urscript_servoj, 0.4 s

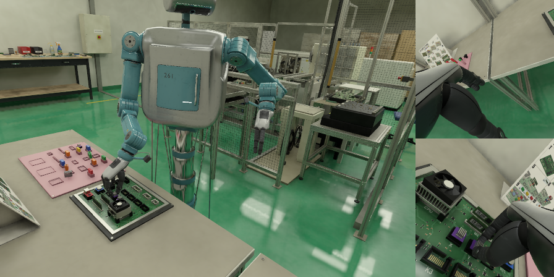R joints 15 4 -37 78 -26 -73 75, 452 -144 30, 3 -2 -100, 83 -56 3, 1, tips 15 35 124, 16 56 126, 7 45 63. L joints -44 37 33 144 41 -67 14, 257 376 230, 0 0 -100, -100 0 0, 96, tips 15 12 123, 21 -106 124, 4 -106 125. Torso joints 504. Base. Camera 1206 347 622, -91 -16 -38, -20 98 6
servoj([0.2569, 0.0753, -0.6390, 1.3536, -0.4573, -1.2794, 1.3158]) # right
rq_move(252) # right
set_thumb([0.015, 0.035, 0.124]) # right
set_index([0.016, 0.056, 0.126]) # right
set_middle([0.007, 0.045, 0.063]) # right
servoj([-0.7762, 0.6475, 0.5786, 2.5085, 0.7182, -1.1742, 0.2494]) # left
rq_move(0) # left
set_thumb([0.015, 0.012, 0.123]) # left
set_index([0.021, -0.106, 0.124]) # left
set_middle([0.004, -0.106, 0.125]) # left
set_torso([0.504])
set_base([0.000, 0.000, 0.0000])

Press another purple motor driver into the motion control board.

servoj([0.2564, 0.0763, -0.6374, 1.3494, -0.4568, -1.2743, 1.3169]) # right
rq_move(244) # right
set_thumb([0.015, 0.032, 0.124]) # right
set_index([0.016, 0.058, 0.125]) # right
set_middle([0.007, 0.045, 0.062]) # right
servoj([-0.7762, 0.6470, 0.5776, 2.5083, 0.7171, -1.1738, 0.2494]) # left
set_base([0.000, 0.000, 0.0003])
